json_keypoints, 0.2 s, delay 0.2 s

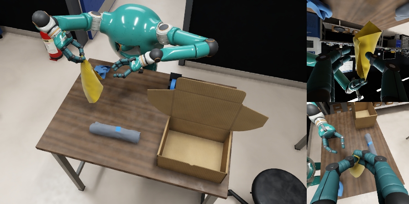R 577 -65 373, 11 69 -71, 99 -17 0, 0, tips 0 -5 143, 12 -2 143, -12 5 144. L 482 50 223, 37 -86 -36, 92 40 0, 36, tips 0 27 146, 12 -26 147, -12 -26 147. Base. Camera 1321 470 1184, -58 -15 -80, -25 97 1
{"right": {"points": [563.4, -148.1, 458.9, 567.2, -63.5, 373.3, 587.0, -66.8, 373.2], "thumb": [0.0, -4.8, 142.8], "index": [11.5, -1.6, 142.6], "middle": [-11.5, 4.6, 144.5]}, "left": {"points": [438.0, 152.4, 266.3, 507.7, 60.7, 222.5, 456.5, 38.6, 222.8], "thumb": [0.0, 26.9, 145.7], "index": [11.5, -26.1, 146.6], "middle": [-11.5, -26.0, 146.7]}, "base": [0.0, 0.0, 0.000]}

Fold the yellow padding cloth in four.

{"right": {"points": [563.4, -148.3, 458.9, 567.2, -63.7, 373.3, 586.9, -67.0, 373.2], "thumb": [0.0, 13.6, 131.0], "index": [11.5, -11.1, 137.6], "middle": [-11.5, -10.9, 136.7]}, "left": {"points": [442.5, 121.4, 260.1, 507.7, 30.5, 213.4, 476.5, 14.8, 213.5], "thumb": [0.0, 16.9, 143.2], "index": [11.5, -18.4, 144.9], "middle": [-11.5, -18.3, 144.9]}}
